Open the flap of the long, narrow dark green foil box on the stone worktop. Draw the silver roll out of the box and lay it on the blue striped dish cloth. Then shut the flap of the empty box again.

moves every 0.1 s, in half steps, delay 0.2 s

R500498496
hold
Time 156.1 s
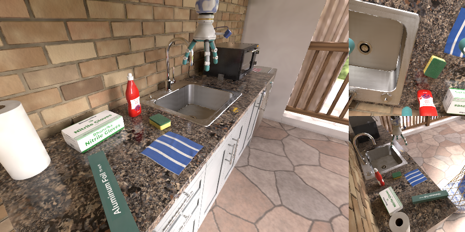C529 R528538429500600500418500442142t500418647i571541647m429541647e576449386

Re502516504
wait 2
Re504538500
hold
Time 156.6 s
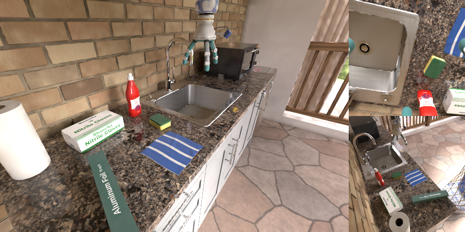C529 R528538429500600500418500442142t500418647i571541647m429541647e577450386

hold
hold
Re498544494
Re497552492
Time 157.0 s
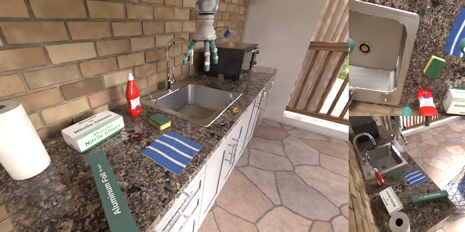C529 R529538429500600500418500442142t500418647i571541647m429541647e578454386

R498498496e496556494
Re494544494
Rt500501500i499500500m501500500e489540493
R493502486500500502500t500512500i490494500m510494500
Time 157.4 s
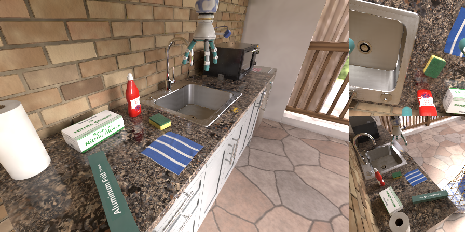C529 R528538429500600500418500442142t500418647i571541647m429541647e578460385

R482508469498500504500
R466518440494500506500t500511499i491495499m509495499
R448526415493500509500t500507499i491495499m509495499
R433534394491500513500t500506500i490495500m510495500
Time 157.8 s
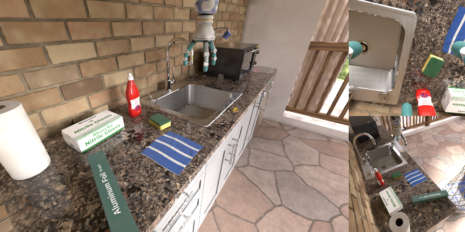C529 R527539427499600499418498442125t500429647i561535647m439535647e577466383

R426540383491500515500t500505500i490494500m510494500
R431532395491500513500t500505500i489494500m511494500e474556438
R446520421495500510500t500507500i490494500m510494500e466562440
R464514448494500506500t500508500i496497500m504497500e464562446
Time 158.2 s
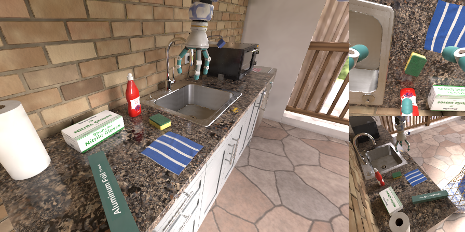C529 R517545412492600495419491443104t500437647i550529647m450529647e575472376

R477510461496500504500t500509500i496497500m504497500e465552456
R482512467496500504500t500509500i497498500m503498500e473542462
R484508469t500503500i499500500m501500500e474532466
R484510467498500502500t500506499i487493498m513493498e472530468
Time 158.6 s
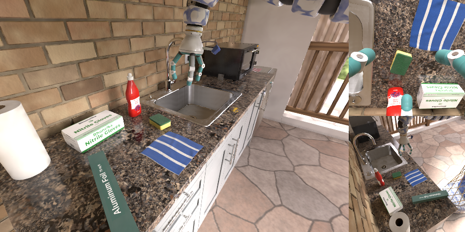C529 R510547403488599492419486443086t500447646i543525647m457525647e570481367

R482508469498500502500t500504500i499499500m501499500e474526468
R480508469498500504500t500510499i489494498m511494498e474526470
R469516452496500506500t500501501i505503501m495503501e465536454
R457522433495500508500e455544435
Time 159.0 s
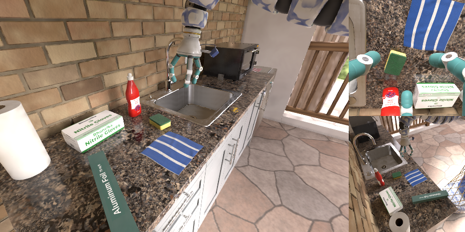C529 R508549399487599491419484443072t500453646i537521646m463521646e566485361

R444528412493500511500e446552417
R435536394491500513500e442556408
R428540383491500513500e441554402
R424542379489500513500e449552401
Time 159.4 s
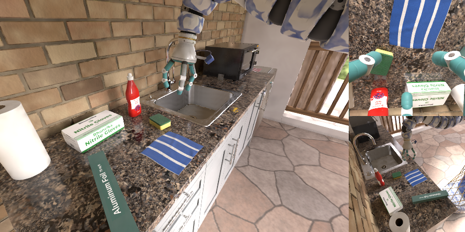C529 R501552389482598488420478444077t500454647i540523647m460523647e560491352

R421542377491500513500e455546403
R424544379491500515500e462544412
R426544383491500515500e468544416
R428546387491500513500e475542424
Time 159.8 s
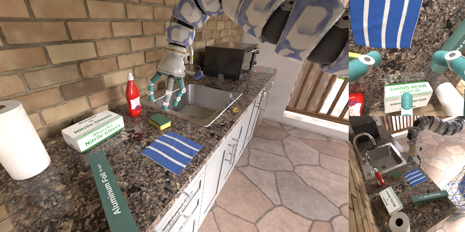C529 R489559371475595482422469445077t500454647i541524647m459524647e551499337

R430546391491500513500e477544427
R437546400493500511500e480540439
R442544408495500510500e480540443
R444546414495500510500e480550445
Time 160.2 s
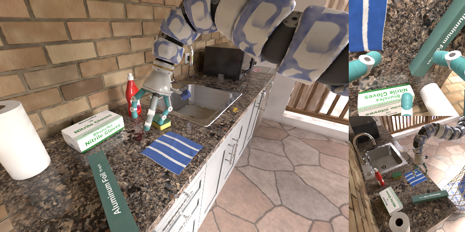C529 R477566354469592477425461447077t500454647i541524647m459524647e546506324

R446548413495500508500e478558445
R448550415495500508500e480562449
R448548417495500508500e483556455
R450550421
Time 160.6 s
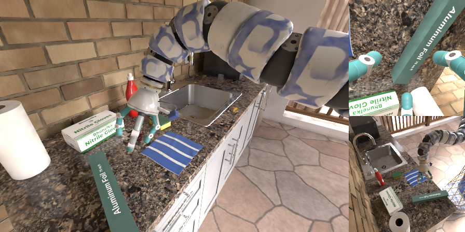C529 R468573340464590474427456448078t500454647i541524647m459524647e543513315

R453550425496500506500
R457544433496500506500
R466536444496502506500
R477524463
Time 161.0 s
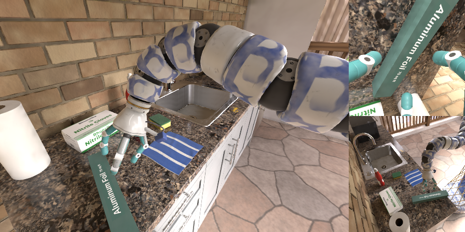C529 R460581328461588472428452449078t500454647i541524647m459524647e541521309

hold
R495504490500500502500
hold
hold
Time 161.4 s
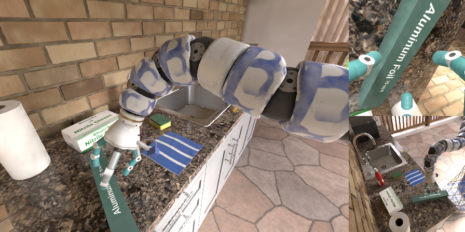C529 R457585323459587471429450450078t500454647i541524647m459524647e541524306

hold
hold
hold
R502496498
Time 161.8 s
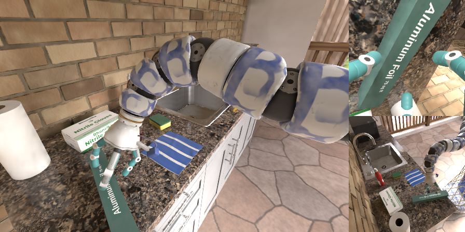C529 R456585322459587471429450450078t500454647i541524647m459524647e541524306

hold
hold
hold
hold
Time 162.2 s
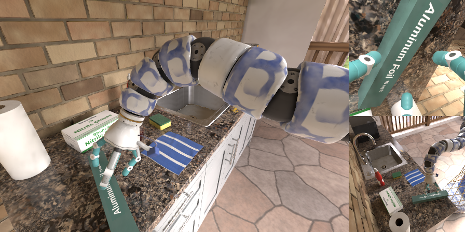C529 R457585322459587471429450450078t500454647i541524647m459524647e541524306

R500516496498500502500
R500532496496500506500
R500548496493500509500
R498550498493500511500
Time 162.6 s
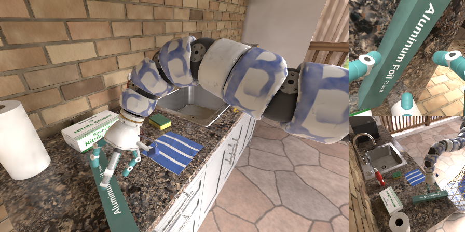C529 R456586322459586471429449450078t500454647i541524647m459524647e541524306

R492542495495500510500
R487532489495500508500
R481520481
R479510481
